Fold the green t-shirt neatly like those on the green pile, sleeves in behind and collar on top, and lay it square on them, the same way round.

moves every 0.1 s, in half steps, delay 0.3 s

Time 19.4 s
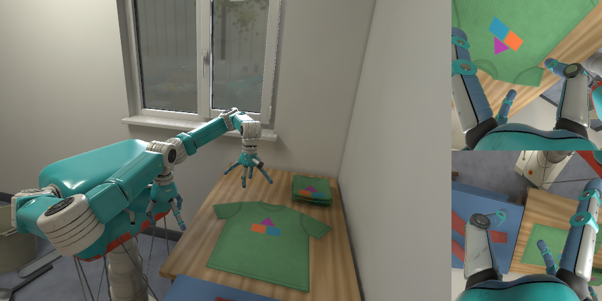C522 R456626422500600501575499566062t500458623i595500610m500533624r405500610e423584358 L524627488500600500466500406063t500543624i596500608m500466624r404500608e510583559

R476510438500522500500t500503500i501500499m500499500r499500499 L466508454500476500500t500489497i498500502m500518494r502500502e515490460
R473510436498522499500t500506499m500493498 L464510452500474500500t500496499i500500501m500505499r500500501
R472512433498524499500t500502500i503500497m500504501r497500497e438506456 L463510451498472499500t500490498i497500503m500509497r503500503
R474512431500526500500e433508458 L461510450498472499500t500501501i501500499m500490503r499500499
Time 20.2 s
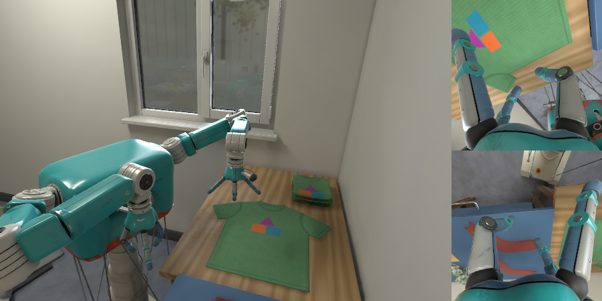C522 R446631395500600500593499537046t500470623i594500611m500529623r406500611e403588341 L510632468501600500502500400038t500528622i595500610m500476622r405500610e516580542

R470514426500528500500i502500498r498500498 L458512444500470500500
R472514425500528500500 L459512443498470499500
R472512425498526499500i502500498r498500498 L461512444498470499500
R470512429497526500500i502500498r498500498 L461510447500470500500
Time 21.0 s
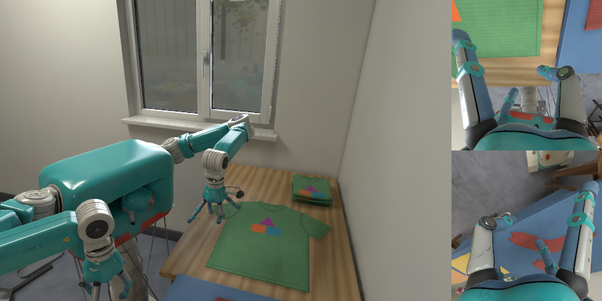C522 R434638362500600500600500497047t500469623i592500612m500530623r408500612e370593331 L492639443500600500548500412047t500530623i594500610m500470623r406500610e518579512

R476508444500520500500 L468508458500476500500
R479510447500520500500 L471508460499478502500
R481510451500518500500 L472508464499480502500
R482506456498516499500 L476506467498482499500
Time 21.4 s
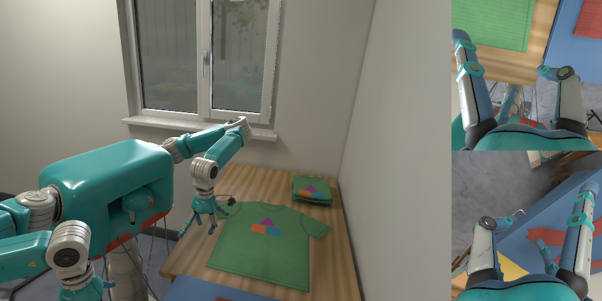C522 R428641346500600501597500477047t500469623i592500612m500530623r408500612e357593332 L484642431500600501566500425047t500530623i594500610m500470623r406500610e514577496

R482504459498516499500 L476504470498484499500
R485504462499514502500 L478504474500484500500
R487504466499512502500 L482504475500484500500
R487504471500512500500 L484504476500488500500
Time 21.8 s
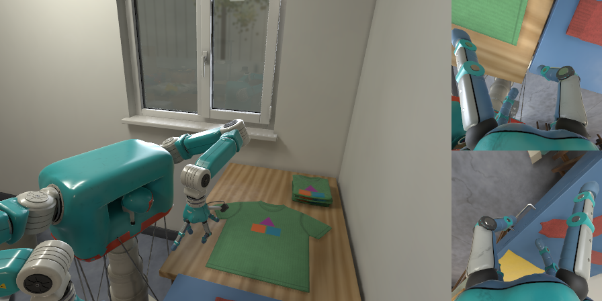C522 R424643337501600500594500466047t500469623i592500612m500530623r408500612e353594332 L479644424500600500575500434047t500530623i594500610m500470623r406500610e511578489

R488504474500510500500 L483502480500490500500
R489502475500508500500 L486502483498490499500
R491502477500508500500 L487502484498490499500
R491502480498508499500 L487500484500492500500
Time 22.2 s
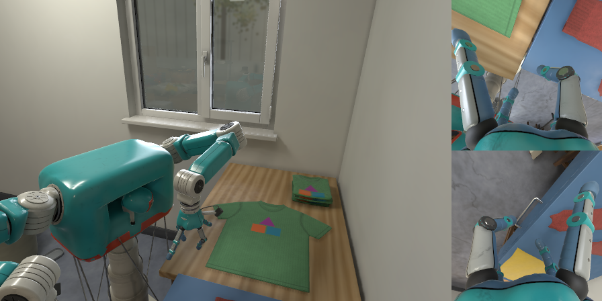C522 R422645329500600500590500457047t500469623i592500612m500530623r408500612e350594333 L475645418500600501582500442047t500530623i594500610m500470623r406500610e507578482

R491502482498508499500 L489500485500492500500
R493500486500506500500 L492500491500494500500
hold
L497498500
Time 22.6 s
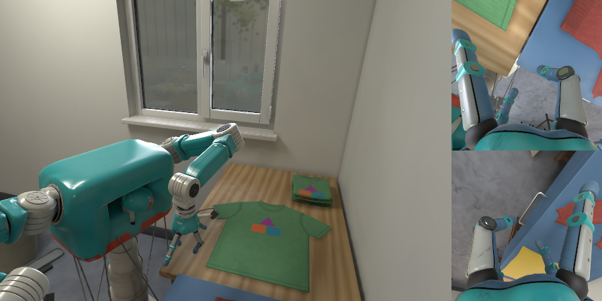C522 R420646324500600500588500452047t500469623i592500612m500530623r408500612e348594333 L472646415500600500586500448047t500530623i594500610m500470623r406500610e505579478

hold
hold
hold
hold
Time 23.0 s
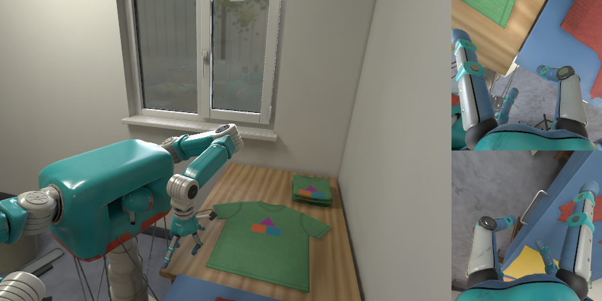C522 R419646322500600500587500450047t500469623i592500612m500530623r408500612e348594333 L472646414500600500587500450047t500530623i594500610m500470623r406500610e504579477

R500494503 L499494502
hold
R499496502
L499498502
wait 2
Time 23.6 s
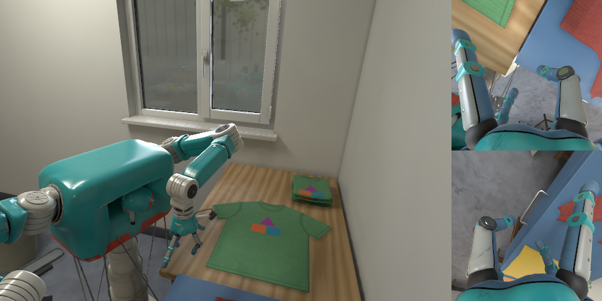C522 R419646323500600500587500450047t500469623i592500612m500530623r408500612e348594333 L472646414500600500587500450047t500530623i594500610m500470623r406500610e504579477

B499500496
B498500490
B498500483
B496500476
R496498502 B495499469
B494498463
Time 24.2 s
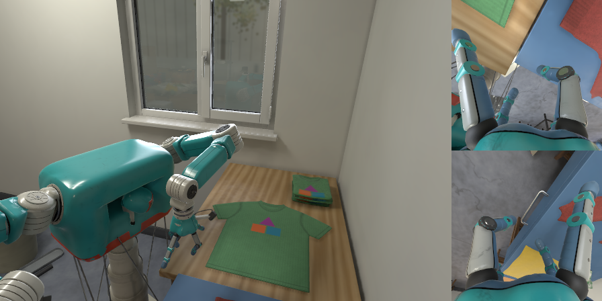C522 R418646323500600500586500449047t500469623i592500612m500530623r408500612e346594334 L471646413500600500586500449047t500530623i594500610m500470623r406500610e504579476

B493497458
L498498499 B492495452
B491494445
R497496500 B490493437
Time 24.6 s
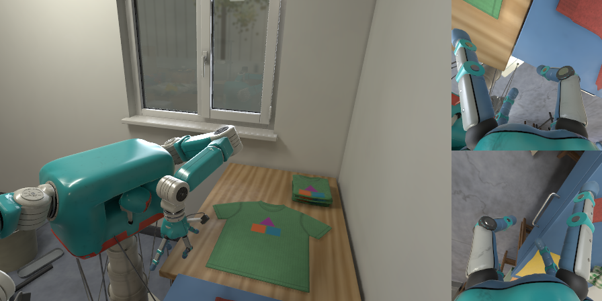C522 R404646324500600500582500442047t500469623i592500612m500530623r408500612e334594341 L464646410500600500582500442047t500530623i594500610m500470623r406500610e503579469

B489491429
R497498500 B489490420
B489488412
L497498500 B489487407
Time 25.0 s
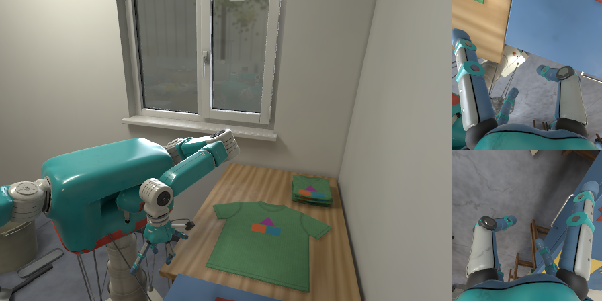C522 R382646328500600500573500432047t500469623i592500612m500530623r408500612e315594354 L454646405500600500573500432047t500530623i594500610m500470623r406500610e499579459

B489485404
R499496502 B488483400
L498498499 B487481399
B487479393
